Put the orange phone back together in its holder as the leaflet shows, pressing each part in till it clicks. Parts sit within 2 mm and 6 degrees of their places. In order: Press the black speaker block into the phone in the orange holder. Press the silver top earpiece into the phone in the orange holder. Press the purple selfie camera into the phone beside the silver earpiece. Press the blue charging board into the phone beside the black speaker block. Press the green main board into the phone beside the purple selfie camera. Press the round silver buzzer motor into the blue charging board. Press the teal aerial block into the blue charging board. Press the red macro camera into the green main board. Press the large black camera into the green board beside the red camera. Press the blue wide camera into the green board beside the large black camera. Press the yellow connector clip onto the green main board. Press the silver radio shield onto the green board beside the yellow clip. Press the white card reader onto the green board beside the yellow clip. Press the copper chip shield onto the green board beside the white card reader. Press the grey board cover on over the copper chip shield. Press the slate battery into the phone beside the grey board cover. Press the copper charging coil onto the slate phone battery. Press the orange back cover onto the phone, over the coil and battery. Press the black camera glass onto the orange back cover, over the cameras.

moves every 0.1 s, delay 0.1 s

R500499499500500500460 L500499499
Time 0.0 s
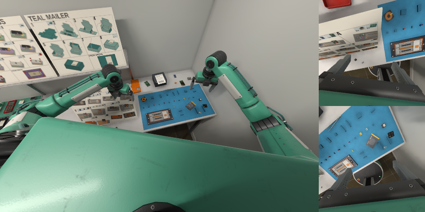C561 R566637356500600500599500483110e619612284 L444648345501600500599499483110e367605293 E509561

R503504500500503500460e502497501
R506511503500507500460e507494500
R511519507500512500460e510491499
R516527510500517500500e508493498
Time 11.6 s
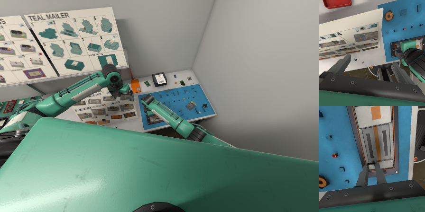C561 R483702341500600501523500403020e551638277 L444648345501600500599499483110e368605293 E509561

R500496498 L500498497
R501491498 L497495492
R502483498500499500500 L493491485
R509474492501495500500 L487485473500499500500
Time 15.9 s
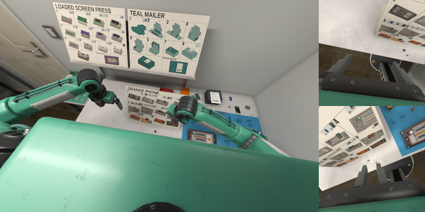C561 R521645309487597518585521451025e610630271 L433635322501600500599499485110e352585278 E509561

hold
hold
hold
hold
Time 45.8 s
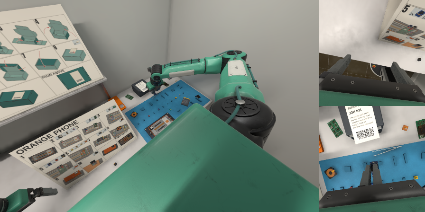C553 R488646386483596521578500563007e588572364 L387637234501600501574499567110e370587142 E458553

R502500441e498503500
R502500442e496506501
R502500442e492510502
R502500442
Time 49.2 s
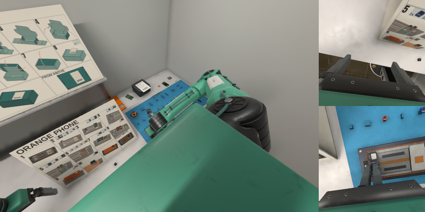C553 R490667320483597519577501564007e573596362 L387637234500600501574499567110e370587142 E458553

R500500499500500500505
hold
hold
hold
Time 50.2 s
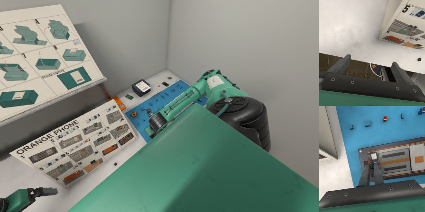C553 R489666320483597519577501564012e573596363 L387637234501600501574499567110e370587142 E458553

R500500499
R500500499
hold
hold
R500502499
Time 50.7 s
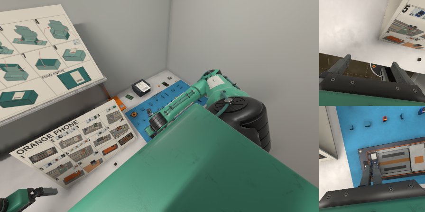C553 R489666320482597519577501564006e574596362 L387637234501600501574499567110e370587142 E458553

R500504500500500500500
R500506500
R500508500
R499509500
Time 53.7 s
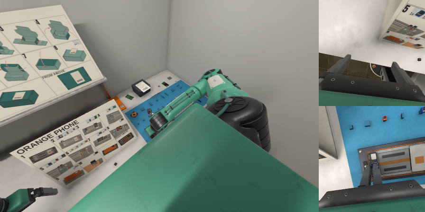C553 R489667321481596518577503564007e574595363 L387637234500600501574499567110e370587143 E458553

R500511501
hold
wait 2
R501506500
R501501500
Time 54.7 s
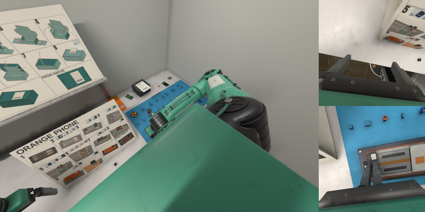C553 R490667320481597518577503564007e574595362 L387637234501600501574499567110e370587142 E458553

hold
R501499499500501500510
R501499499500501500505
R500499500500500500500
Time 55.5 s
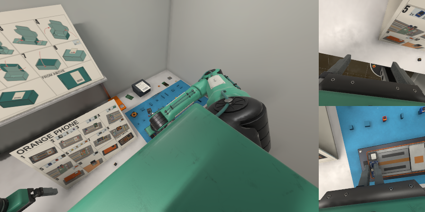C553 R490665320482597518577503564012e574595362 L387637234501600501574499567110e370587142 E458553

R483486522498484499500
R474492535498475497509e491475512
R468496542498469496500e485476513
R466498545498467496500e481480512
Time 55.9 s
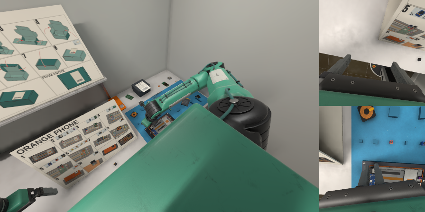C553 R479660335481598509550502586021e571584367 L387637234501600501574499567110e370587142 E458553

R467499545499467496500e475486510
R467500546500467496500e471490509
R466500546500466497500e467492508
R467500547501466496500e464493507
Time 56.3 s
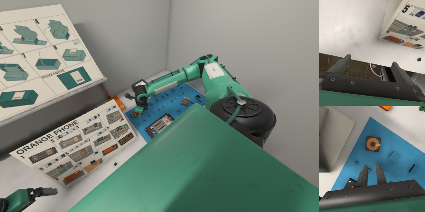C553 R465661352485599499508502600021e563580371 L387637234500600501574499567110e370587142 E458553

R467499547502466496500e460495505
R467499547502466496500e457497503
R468500547502466497500e456500500
R467500548503466497500e453502497
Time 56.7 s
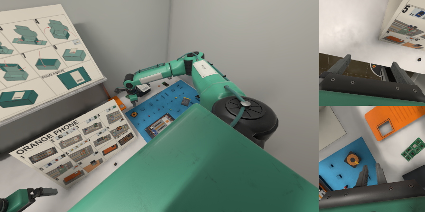C553 R450661374493600495457502590021e546577373 L387637234501600501574499567110e370587142 E458553

R467501548504466497500e449501494
R471504543505469498500e451503492
R476509536504475499500
R484513525503482499500
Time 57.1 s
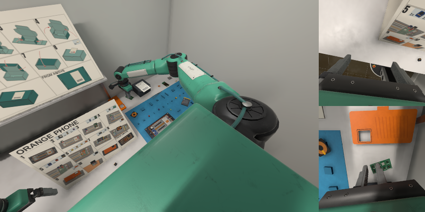C553 R436662394498600497420501560021e525578371 L387637234501600501574499567110e370587142 E458553

R493515512503490499500
R499512504
R502506501
R502501500
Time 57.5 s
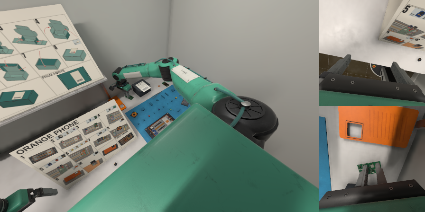C553 R433668399500600499413501550021e515582367 L387637234501600501574499567110e370587142 E458553

hold
R501500499
R501502499
R501505500
R501508500
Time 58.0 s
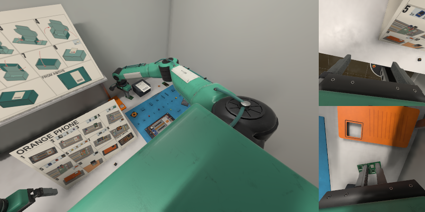C553 R433669399500600499413500550021e515583367 L387637234501600501574499567110e370587142 E458553

R501508499
R501505499
hold
R501500500
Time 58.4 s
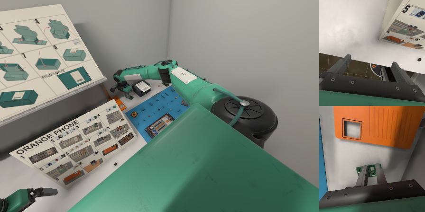C553 R433672399500600499413500550021e514584366 L387637234501600501574499567110e370587142 E458553

hold
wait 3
R501499500500500501479
hold
hold
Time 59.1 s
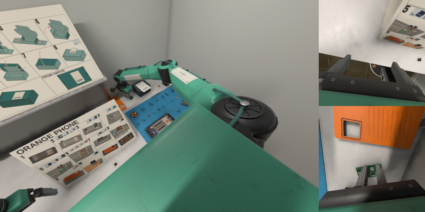C553 R433672399499600499413500550021e514584366 L387637234501600501574499567110e370587142 E458553

hold
hold
hold
hold
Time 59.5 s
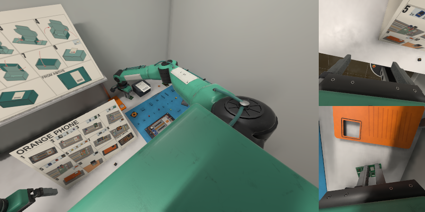C553 R433672399499600499413500550008e514584366 L387637234501600501574499567110e370587142 E458553

hold
R501498499
R502491499
R504482498
R512475492500501500500e518484509
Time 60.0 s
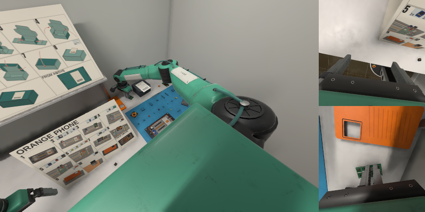C553 R433671399499600499413500550008e515584367 L387637234501600501574499567110e370587142 E458553

R523473483500503500500e530481513
R536481474499505500500e541486513
R545490467499506500500
R548496464499506500500
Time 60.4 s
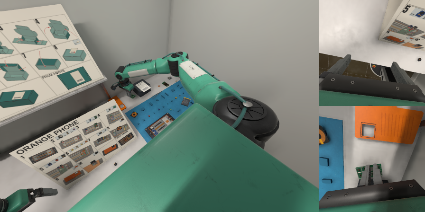C553 R442661392499600500415499553008e529576372 L387637234501600501574499567110e370587142 E458553

R549499463499506499500
R548500463499506499500e544495500
R549500463499507500500e543493498
R549500463499507500500
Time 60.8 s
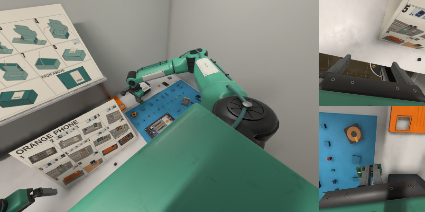C553 R462660376499600500421499561008e551573373 L387636234501600501574499567110e370587142 E458553

R549500462499506499500
R548500462499506499500
R548500463500506500500
R549500463500506500500
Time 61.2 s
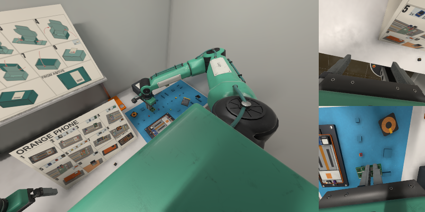C553 R486660358499600500428499569008e576572369 L387637234501600501574499567110e370587142 E458553

R547501464499506499500
R540504469499506499500e529496488
R532507475500504500500e522496490
R521510484500503500500
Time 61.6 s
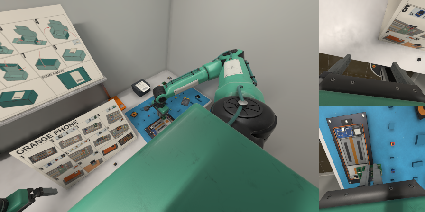C553 R503661345499600500434500575008e587571364 L387637234501600501574499567110e370587142 E458553

R511511492
R504507497
hold
hold
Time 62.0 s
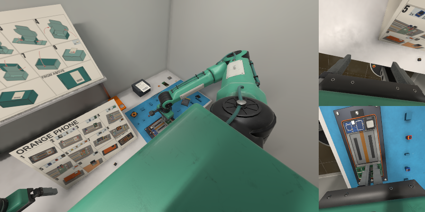C553 R509665341499600500436500577008e591571362 L387637234501600501574499567110e370587142 E458553

hold
hold
R500503499
R500507499
R501508499
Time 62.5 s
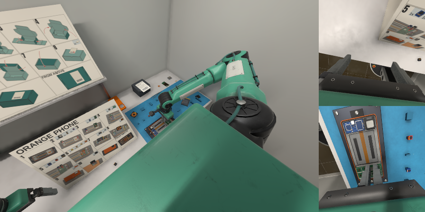C553 R509667341499600500436500577008e590572363 L387637234501600501574499567110e370587142 E458553

R501508499
R501508499
R501511499
hold
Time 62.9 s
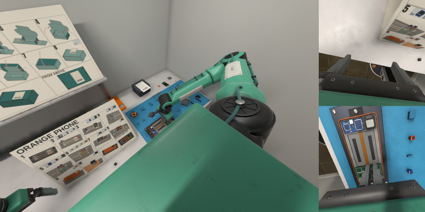C553 R509668341499600500436499577008e590573363 L387637234500600501574499567110e370587143 E458553

hold
hold
hold
R501505499
R501501499
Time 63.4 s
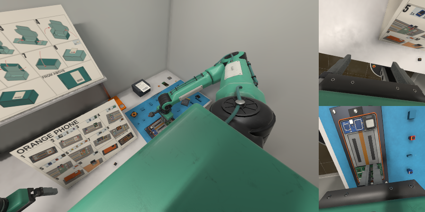C553 R509668341499600500436499577008e590573363 L387637234501600501574499567110e370587143 E458553

R501499499
hold
R501498499
hold
hold
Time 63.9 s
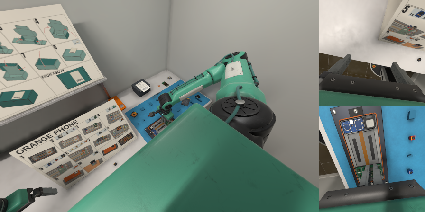C553 R509668340499600500436500577008e590572362 L387637234501600501574499567110e370587142 E458553

R501498499500500500510
R501498499500500500505
hold
hold
R500500500
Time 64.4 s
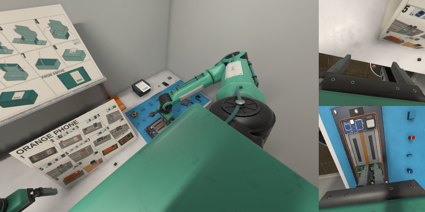C553 R509667340499600500436500577013e591572363 L387637234500600501574499567110e370587142 E458553

hold
R501495500
R501487500
R506483508500507500500
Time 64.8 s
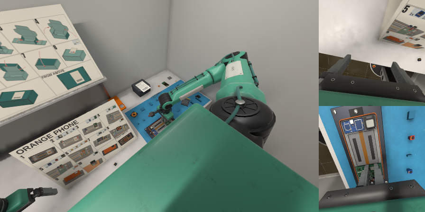C553 R509667341499600500436500577013e591572362 L387637234501600501574499567110e370587142 E458553

R515484524500518500500
R522489537500527500509
R527494545500533500500
R529496549500535500500
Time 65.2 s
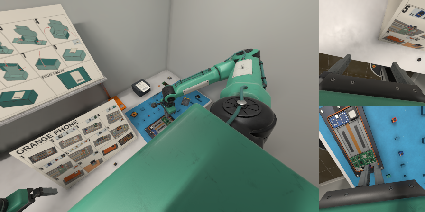C553 R516660353499600500462500593022e602565356 L387637234501600501574499567110e370587142 E458553

R530497551500536500500
R530497551500536500500
R529497550500536500500
R529498550501536500500
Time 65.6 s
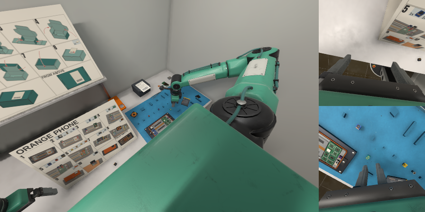C553 R527659373499600500510501599022e608562352 L387637234501600501574499567110e370587142 E458553

R529498550501536499500
R527498545500533499500
R523499538500528500500
R517502528501521500500
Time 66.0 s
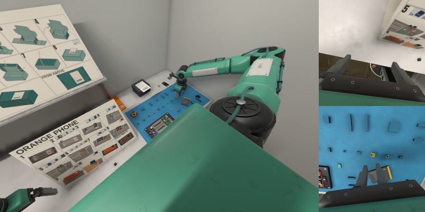C553 R541659397500600499564501576022e610561350 L387637234500600501574499567110e370587142 E458553

R510506517501512500500
R505506508501506500500e495500505
hold
hold
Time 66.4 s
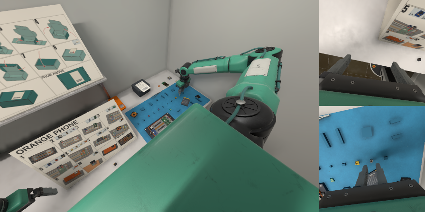C553 R545661404499600500577501564022e609562351 L387637234500600501574499567110e370587142 E458553

hold
hold
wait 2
R499499498
R499498498
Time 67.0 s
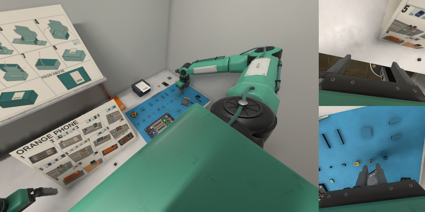C553 R545661404499600500577500564022e609562351 L387637234500600501574499567110e370587142 E458553

hold
hold
hold
R500506499
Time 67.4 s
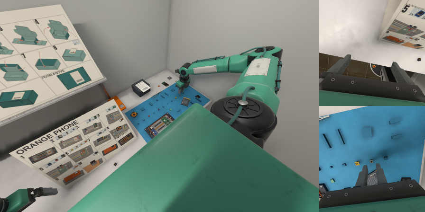C553 R545661404499600500577500564022e609562351 L387637234500600501574499567110e370587142 E458553

R500513499
R500514499
R500511499
R500510499
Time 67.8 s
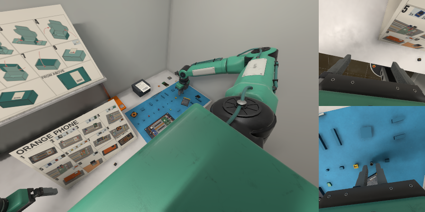C553 R544666404499600500577500564022e607563352 L387637234500600501574499567110e370587142 E458553

R500508499500500500500
R500504499
hold
hold
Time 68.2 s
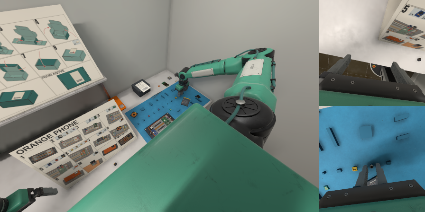C553 R544670403499600500577500564022e606564354 L387637234500600501574499567110e370587142 E458553

hold
R500499499500500500478
hold
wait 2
R500494499
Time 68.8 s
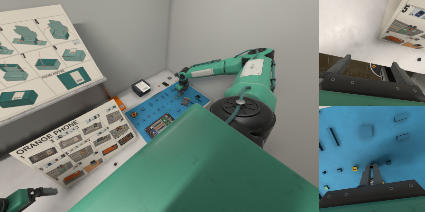C553 R544670403499600500577500564007e606564354 L387637234500600501574499567110e370587142 E458553

R500486499
R496480491
R487478476
R479483462
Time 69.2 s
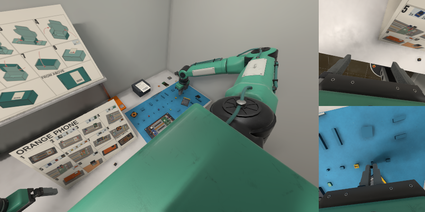C553 R544665402499600500577500564007e608563352 L387637234500600500574499567110e370587142 E458553

R474490452
R471497448
R470499447
R470499447
